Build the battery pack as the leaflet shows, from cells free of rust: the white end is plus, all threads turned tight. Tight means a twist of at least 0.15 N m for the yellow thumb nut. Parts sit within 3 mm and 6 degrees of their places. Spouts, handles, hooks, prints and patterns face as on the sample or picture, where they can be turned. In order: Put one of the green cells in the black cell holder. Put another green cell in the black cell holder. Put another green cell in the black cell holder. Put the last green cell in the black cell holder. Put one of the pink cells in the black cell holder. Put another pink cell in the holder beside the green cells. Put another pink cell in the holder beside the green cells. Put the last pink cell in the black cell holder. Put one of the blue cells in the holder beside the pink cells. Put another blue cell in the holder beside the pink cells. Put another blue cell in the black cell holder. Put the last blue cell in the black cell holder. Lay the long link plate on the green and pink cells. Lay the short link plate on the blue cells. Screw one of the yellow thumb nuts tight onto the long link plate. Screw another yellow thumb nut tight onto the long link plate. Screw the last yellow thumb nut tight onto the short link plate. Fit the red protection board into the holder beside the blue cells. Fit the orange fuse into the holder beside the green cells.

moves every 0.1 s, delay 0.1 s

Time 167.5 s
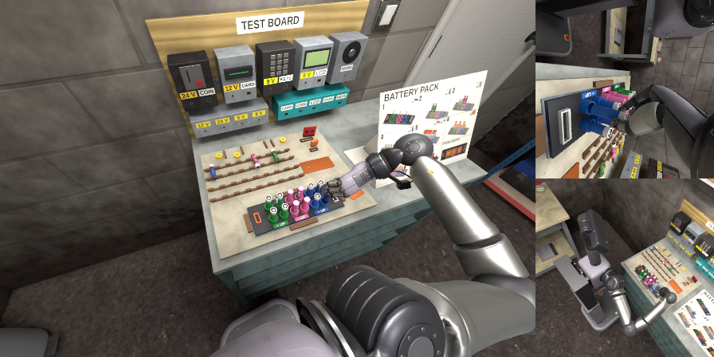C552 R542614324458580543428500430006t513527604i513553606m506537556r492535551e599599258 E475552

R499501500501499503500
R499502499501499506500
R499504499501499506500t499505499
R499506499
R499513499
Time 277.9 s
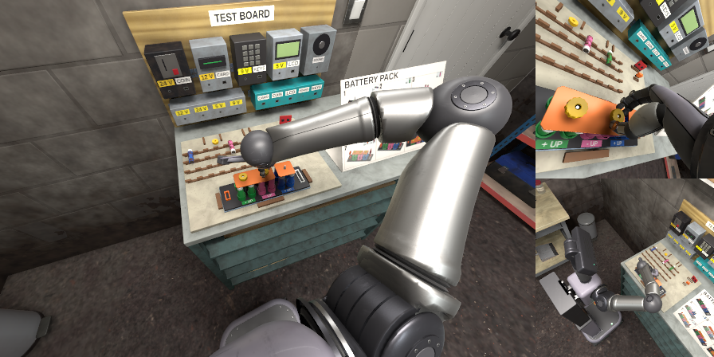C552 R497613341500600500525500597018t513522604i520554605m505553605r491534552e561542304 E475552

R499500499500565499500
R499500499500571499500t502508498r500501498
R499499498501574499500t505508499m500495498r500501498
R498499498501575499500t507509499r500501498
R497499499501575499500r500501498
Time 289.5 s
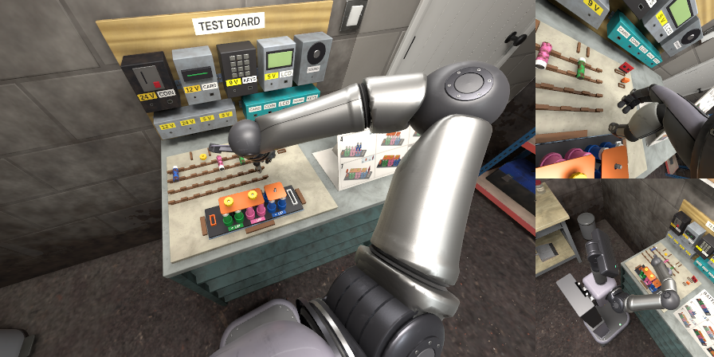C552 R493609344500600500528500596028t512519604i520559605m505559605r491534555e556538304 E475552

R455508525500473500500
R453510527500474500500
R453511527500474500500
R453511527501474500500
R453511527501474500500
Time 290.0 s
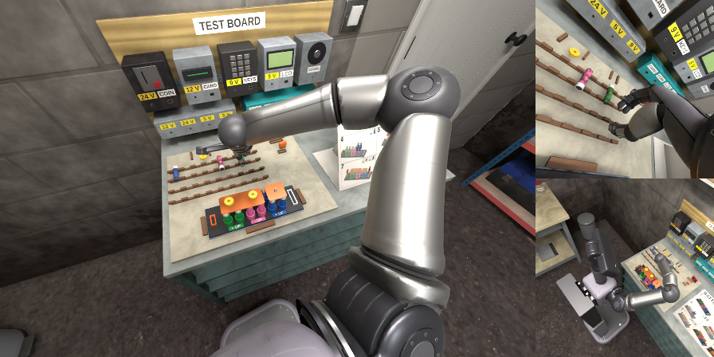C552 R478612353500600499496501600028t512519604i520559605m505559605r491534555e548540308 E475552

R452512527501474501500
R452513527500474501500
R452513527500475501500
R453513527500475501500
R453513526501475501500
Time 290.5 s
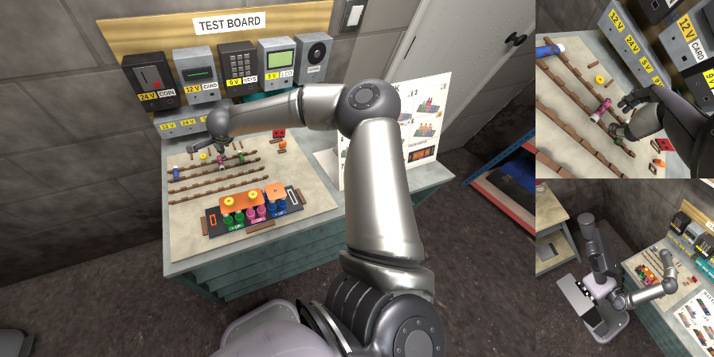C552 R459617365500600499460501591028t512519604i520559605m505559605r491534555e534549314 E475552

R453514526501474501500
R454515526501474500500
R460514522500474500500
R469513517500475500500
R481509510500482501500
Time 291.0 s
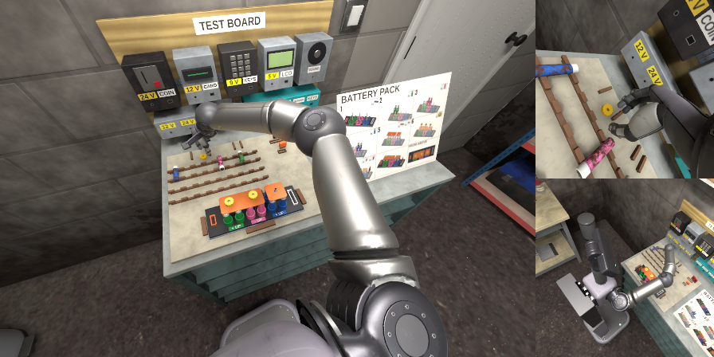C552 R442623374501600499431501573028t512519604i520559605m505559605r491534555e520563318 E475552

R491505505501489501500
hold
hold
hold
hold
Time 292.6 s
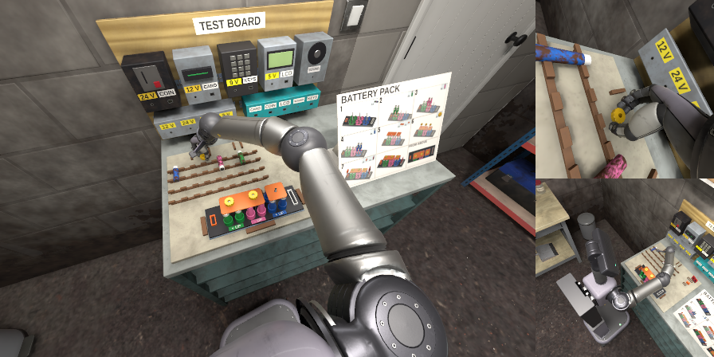C552 R440633376500600500425500566023t512521604i520557605m505556605r491534555e517572319 E475552

Ri500496500
Rt500498501m501500500
Rt501502500i499500500m500499499
Rt501508498i499500499m500497498r500500498
Rt501507498m500497499
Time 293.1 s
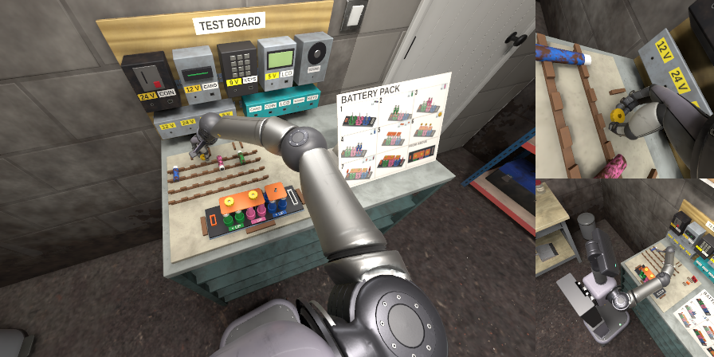C552 R440633376500600500425500566020t512521605i520554605m505553605r491534555e517572319 E475552

Rt500504499m500498500r500500498
R500498499i500498500r500500498
R500493499t500504499m500497499r500500498
R500486499i500497500m500496499r500500498
R499472499t500505499r500500498
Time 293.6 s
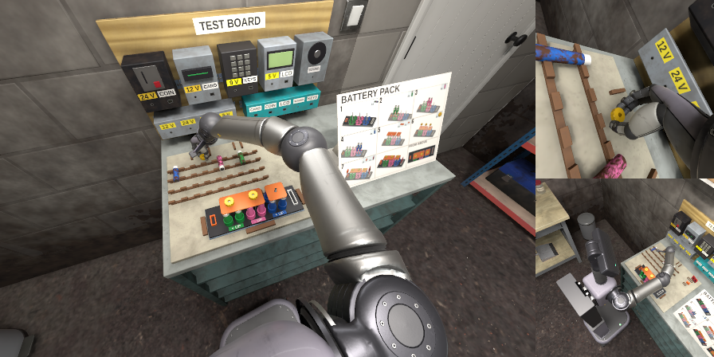C552 R440633376500600500425500566019t513523604i520555605m505553605r491534552e517571319 E475552

R499463498r500501498
R499467498t500506499
R499479498i500497499r500501499
R500490498500500499500m500496498r500501499
Rt500507498
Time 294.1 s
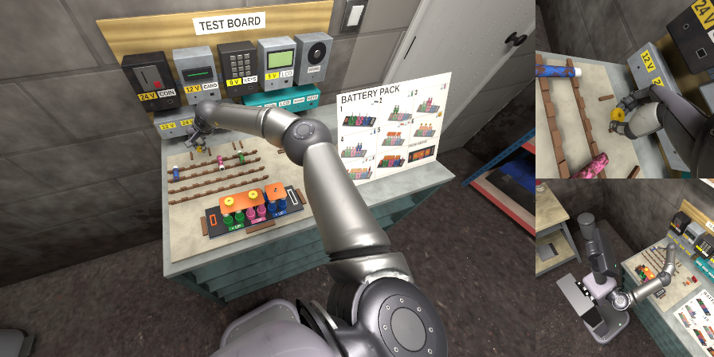C552 R440622376500600500425500566018t513523604i520554605m505553606r491535549e518567318 E475552

hold
Rr500500499
R499499499
hold
Rt500508499 B497497500
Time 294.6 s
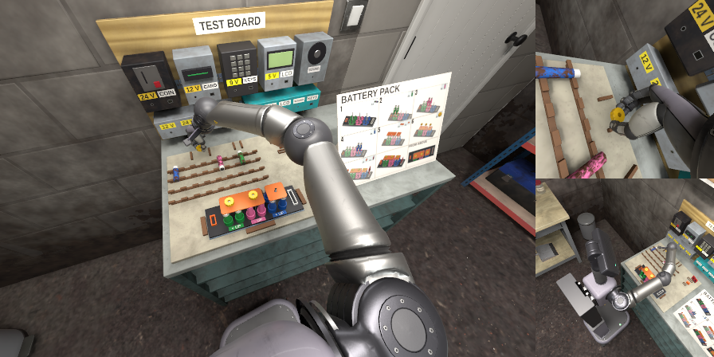C552 R440622376501600500425500566018t513523604i520554605m506552605r491536548e518566318 E475552

B488488500
Rr500501499 B478476499
Rt500508498i499496499 B471468499
B472468499
B479477500
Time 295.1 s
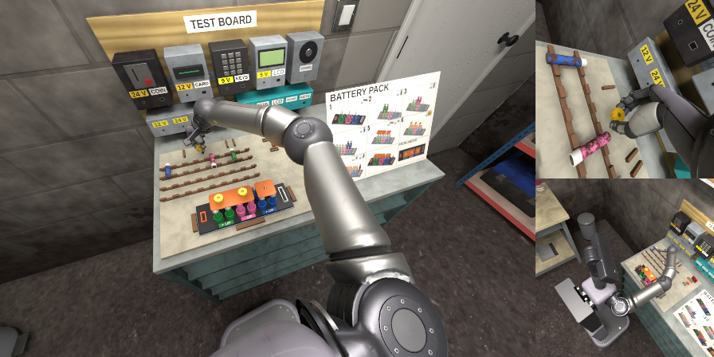C552 R440621375501600500425500566017t513523604i520554605m506552605r491536547e519566318 E475552

hold
hold
hold
hold
hold
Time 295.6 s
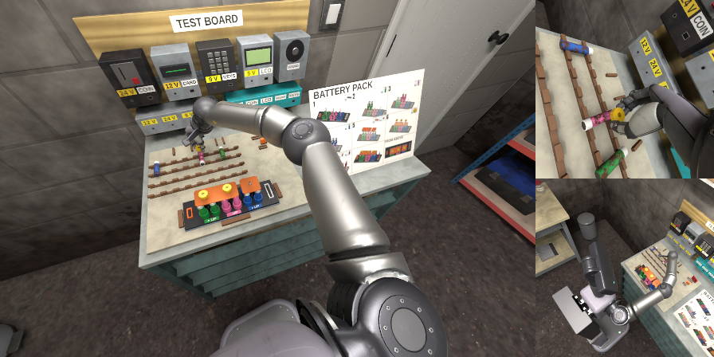C552 R440622375501600500425501566017t512523604i520554605m506552605r491537547e518566318 E475552

hold
hold
hold
hold
hold
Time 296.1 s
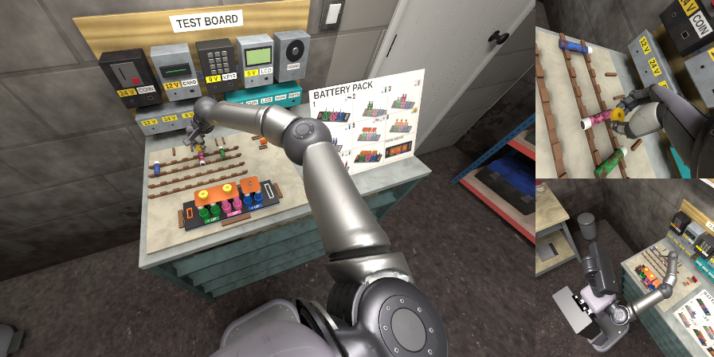C552 R440622376501600500425500566017t512523604i520554605m506552605r491537547e518566318 E475552

R509494491500499500500
R518490482
R531485471500498500500
R541483461500498500500
R547482455500497501500
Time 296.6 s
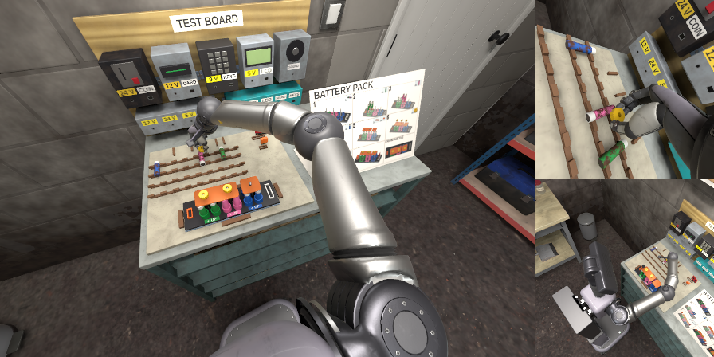C552 R444620372501600500424500565017t512523604i520554605m506552605r491537547e525562318 E475552

R549483452
R551484451499497500500
R551485451
R551485451499497500500
R551486451
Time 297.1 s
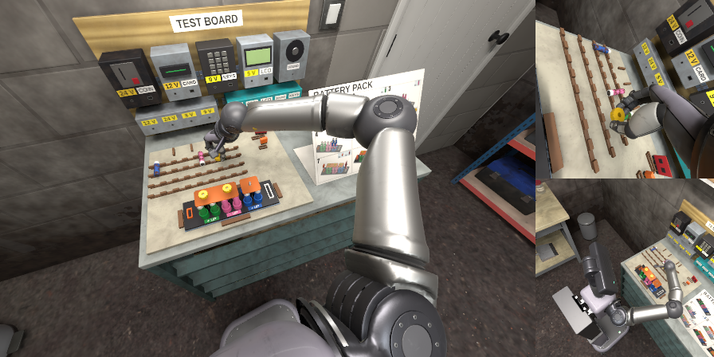C552 R463613355500600501422499563017t512523604i520554605m506552605r491537547e549553314 E475552

R551487451499497500500
R550489452
R543492458499497500500
R534495466
R521498478
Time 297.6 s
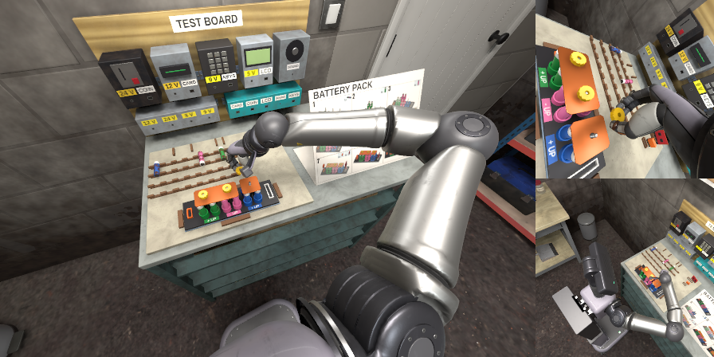C552 R482609337499600500420499560017t512523604i520554605m506552605r491537547e572555304 E475552

R511499488500499499500
hold
hold
hold
hold
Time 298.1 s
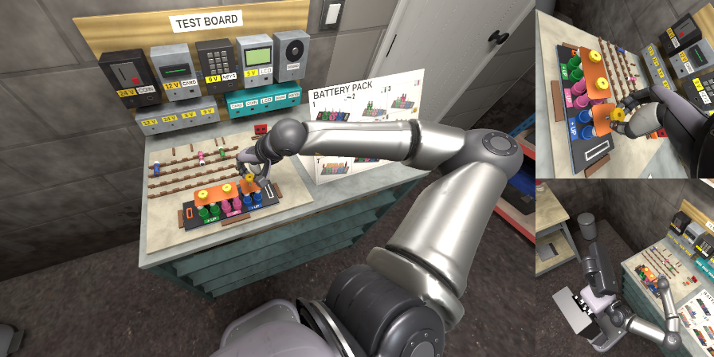C552 R487608332499600500419500559017t512523604i520554605m506552605r491537547e579559300 E475552

R498503500
R497506500
R497508500
R498508499
R499508499
R500508499
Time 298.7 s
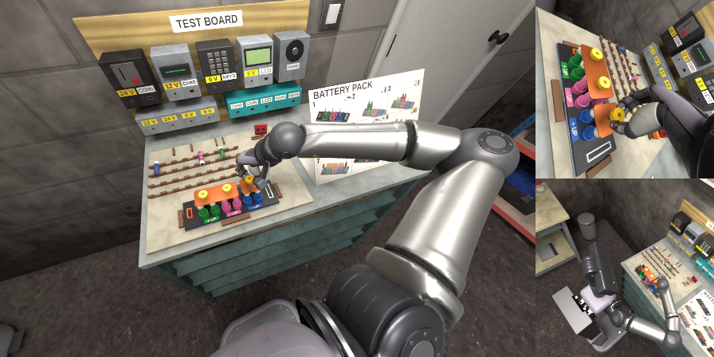C552 R487611332500600500419500559017t512523604i520554605m506552605r491537547e578559300 E475552

hold
hold
R499501499
Rt502508498i500497500m499496499
hold
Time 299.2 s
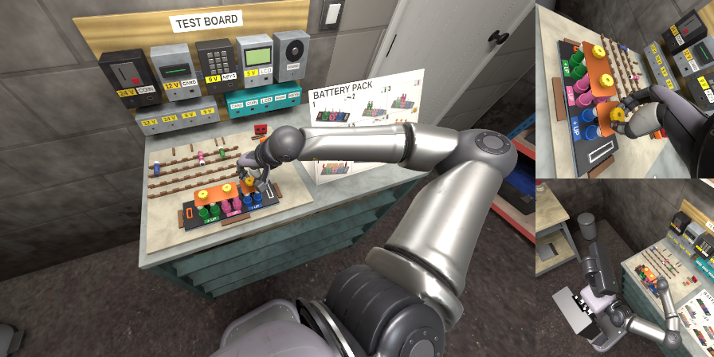C552 R487613332500600500419500559017t512524604i520554605m506552605r491537547e578559301 E475552

hold
R499499499500519499500
R499500498500539499500
R498499498501557499500e469476515
R498499498501567499500
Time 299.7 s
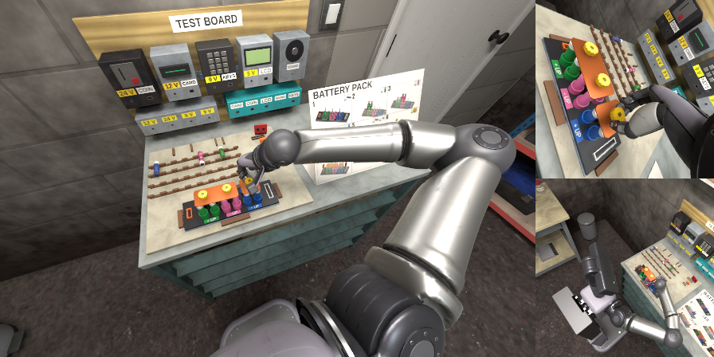C552 R487613332501600499433501575017t512524604i521555606m505552605r491537547e576557301 E475552

R498499499502571500500
R498499499502573500500
R498499499502574500500
R498499499502574500500
R498499499502574499500
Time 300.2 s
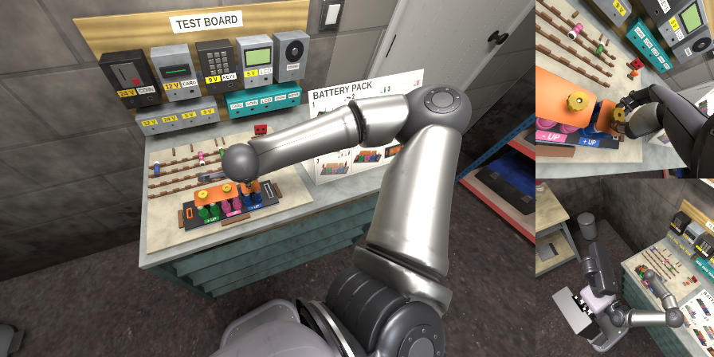C552 R487613332500600499520501598017t512524604i521554606m505552605r491537547e557546309 E475552

R498499499502574499500e440493507
R498500499501574499500e445492501
R498500500501574499500e451491497
R498499500500574499500e456491494
R498499500501574499500
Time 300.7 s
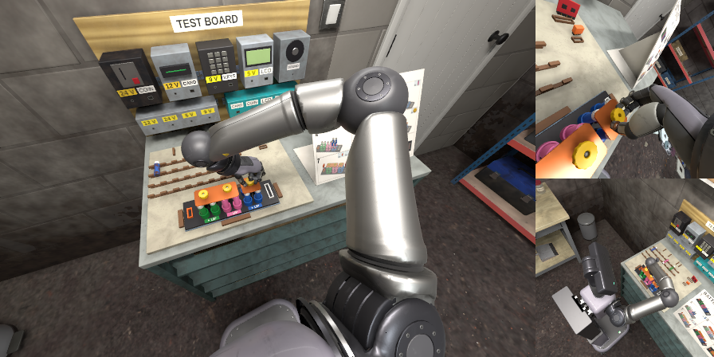C552 R487613331500600500592500539017t511523604i521554605m505552605r491537547e535542311 E475552

R498499500501574500500e476503500
R499499501501574500500
R499499501500574500500
R499500501500574500500t504509498i499497499m500497499
R499500501500574501500e520513509
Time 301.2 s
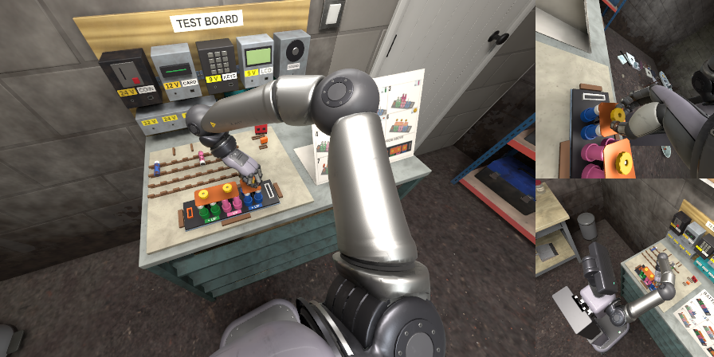C552 R487613331501600501578500438017t511523604i521554605m505552606r491537547e527543312 E475552

R500500501500574501500
R500500501500574501500e543515508
R500500500500574501500e556522507
R500500500499574501500e565525503
R501499500499574501500
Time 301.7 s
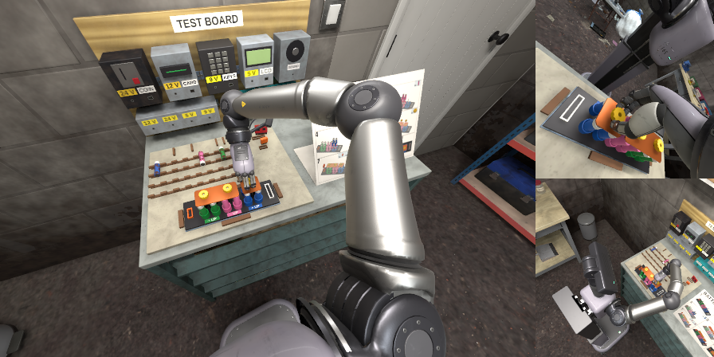C552 R486613331501600502494502400017t512524604i520554605m505553606r491537547e542550314 E475552

R501499500499575501500e566515488
R501499500500575501500
R500499500500575501500
R500499500500574502500
R500500499500574502500t503507498i499494498
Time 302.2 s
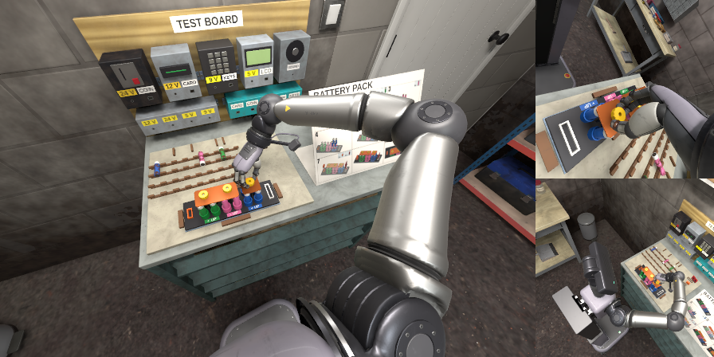C552 R487613332502600501419503441017t512525604i520555606m505553606r491537547e561552310 E475552

R499499498500572502500t502505499i499495499
R499499498500557503500t501502500i499498500m500498500
Rt500499500i500501500m500501500
R499499499500500502500t500499500i500502500m500503500
R499500499500467500500t500498500i500504500m500504500
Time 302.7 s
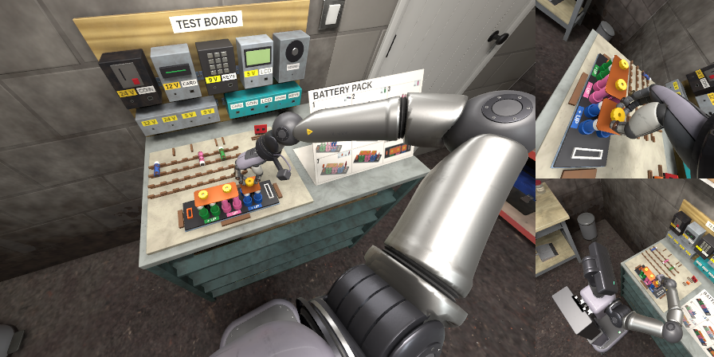C552 R487613332501600500401501513020t512523604i520556606m505554606r491537547e571544299 E475552

R499500500500442500500t500497500i500504500m500504500
R499499500499429500500
R499499499498424501500t500499500i500501500m500503500r500499503
R498498498498422501500r500498505
R498499498498421502500t501499500r500498506
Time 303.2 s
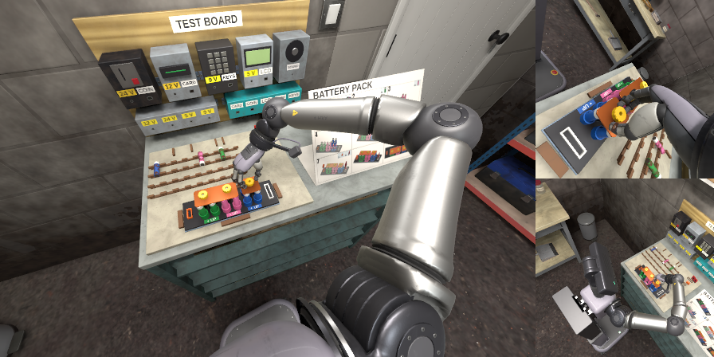C552 R487614332502600501419502441027t512520604i520560606m505559606r491536549e565552307 E475552

R498499498498421501500i500499500m501500499r500499505
R498499498498422501500
R498499498499422500500r500500502
R499498498499422500500
R499498498499422499500
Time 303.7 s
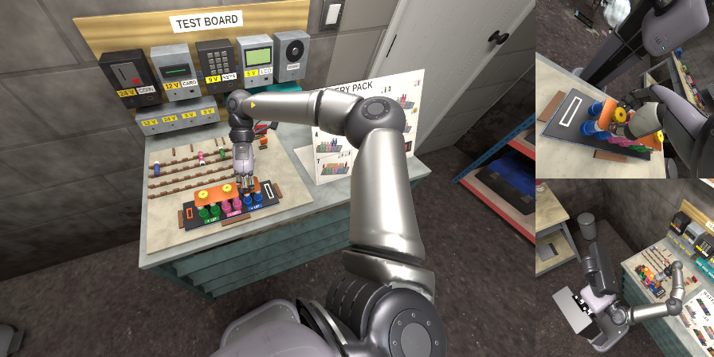C552 R486614332500600501509501400027t513519604i520559606m505559605r491534555e544555316 E475552

R500499498499422499500e462484495
R499499498499422499500e465468486
R500498498500422499500e470456478
R500498498500422499500
R501498499499422499500
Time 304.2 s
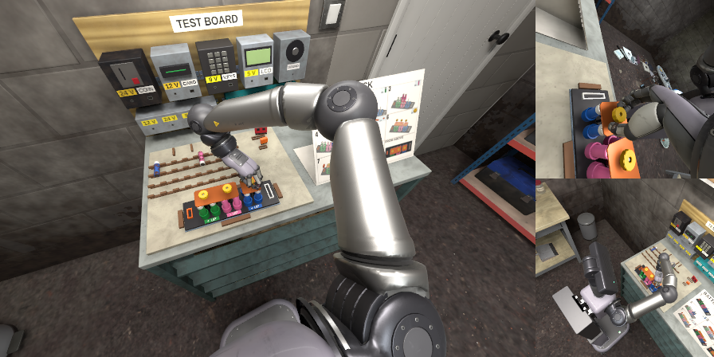C552 R486613331500600501594501467027t513519604i520559606m506559605r491534555e527544312 E475552

R502499499499424499500
R501499499499441499500
R500499499500463499500
hold
hold
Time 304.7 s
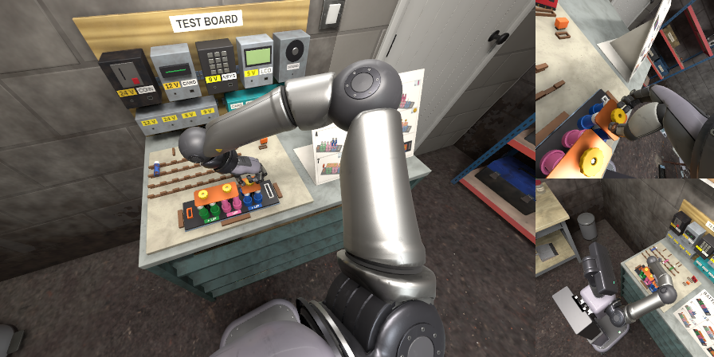C552 R487613331500600500593499537027t513519604i520559606m506559605r491534555e531539309 E475552

R499499499
hold
R499499499500499500500
R500499499500482500500
R500500499499459500500
R500500499499440500500
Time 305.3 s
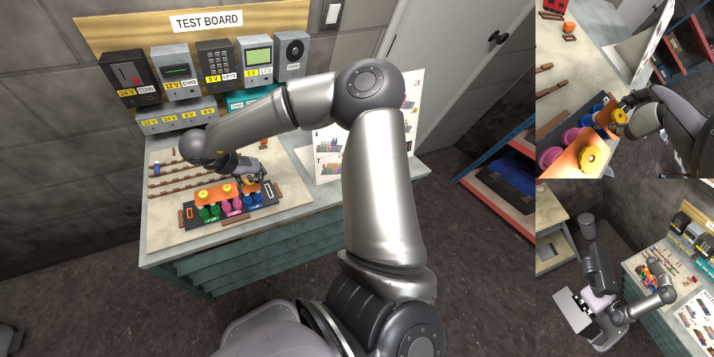C552 R487613331501600500591499541027t513519604i520559606m506559605r491534555e532538309 E475552

R500499499500429500500
R500499499500424500500
R500499498500423500500
R500499498500422499500
R499499498500422500500
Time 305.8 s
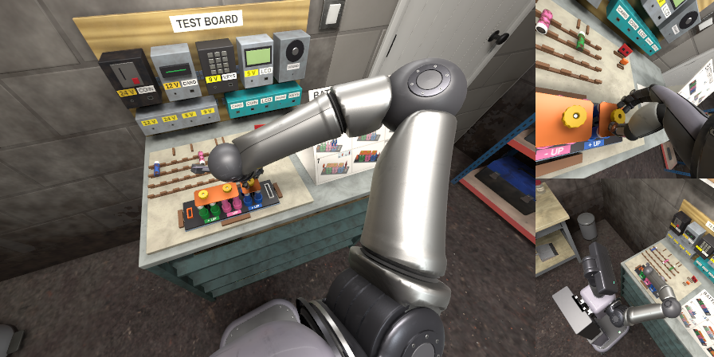C552 R487613332500600499526501596027t513519604i520559606m506559605r491534555e550538306 E475552

R499499498501424500500
R499499499501427500500
R498498500502440501500t500505500i500494500m500496500
R498498501502459501500
Ri500494500m500496500
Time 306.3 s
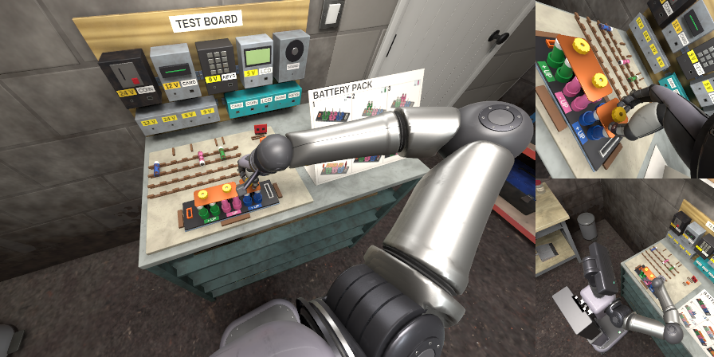C552 R487613331501600499435502576025t513520604i520558606m506559605r491534555e573549300 E475552

Rt500504500i499500499m500495500
R499499499500497500500t500502499i499497499m500499500
Rt500507498i499495499m500499499r500500498
Rt500506498
Rr500500498
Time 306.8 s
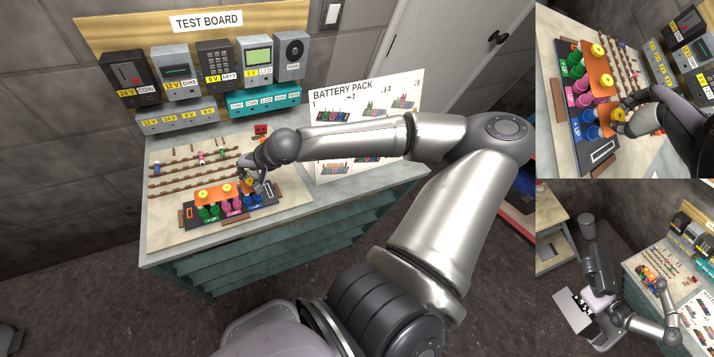C552 R487613332500600500422500562019t513523604i520554606m506554605r491534555e576551299 E475552

Rr500500498
R500499499500510500500r500500498e498499501
R500499499500528500500r500500498e490494505
R500499499500547500500
R500499500500562500500t500505499r500501498
R499499500501571500500
